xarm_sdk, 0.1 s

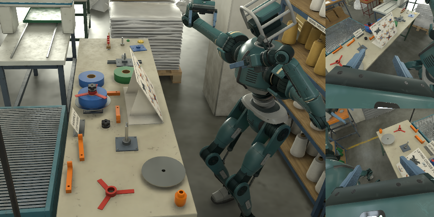R 302 -181 531, 38 64 -67, 87 -49 4, 110. L 353 212 484, 36 -77 -52, -93 -26 -25, 80. Base. Camera 1289 1305 1139, -40 -74 -54, -90 44 6
right.set_servo_cartesian([301.6, -180.8, 531.3, 176.9, -47.9, 63.0])
right.set_gripper_position(850)
left.set_servo_cartesian([353.1, 211.8, 484.5, -154.2, -54.4, -95.8])
left.set_gripper_position(615)
base.move(0.0, 0.0, 0.0)

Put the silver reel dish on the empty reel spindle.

right.set_servo_cartesian([301.8, -180.9, 531.4, 177.0, -47.9, 62.9])
left.set_servo_cartesian([391.6, 176.2, 487.2, -161.1, -69.5, -88.7])
left.set_gripper_position(556)
